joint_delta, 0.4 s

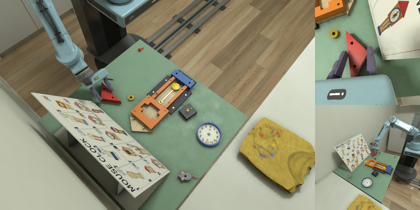R joints 93 62 47 101 -133 -9 -112, 448 -481 792, 76 -7 -65, -8 -100 1, 49. Torso joints 446. Base. Camera 917 -676 1610, -30 35 -89, 74 67 1

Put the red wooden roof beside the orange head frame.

R492482493499508488515491 B500500500
